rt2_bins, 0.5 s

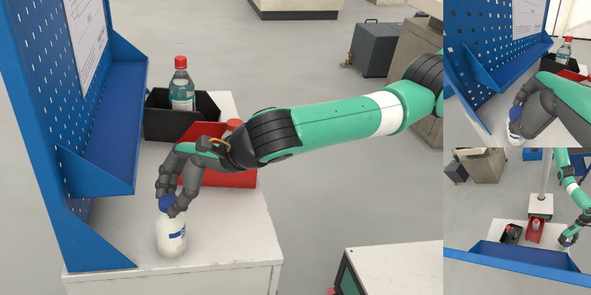R 930 175 134, 48 15 -87, 30 -95 0, 32, tips 21 31 153, 30 83 155, 6 83 154. Camera 905 718 631, -11 -82 -57, -99 12 2

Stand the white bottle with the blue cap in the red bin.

0 125 119 160 128 128 125 220 128 132 127 128 124 126 128 126 127
